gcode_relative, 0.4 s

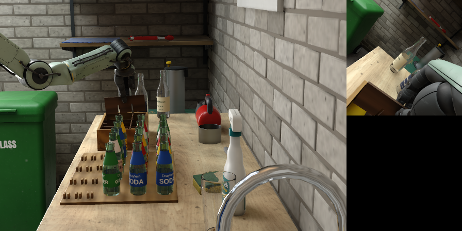R 732 -345 1057, 17 -3 -99, 94 30 15, 0, tips 20 47 149, 31 64 150, 9 65 149, -13 52 68. Base. Camera -1303 -1178 1466, 93 29 -22, 29 -96 -1

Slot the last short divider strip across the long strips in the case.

G91 G1 X-0.7 Y0.4 Z-10.2 A-0.6 B0.0 C0.0 S0.2
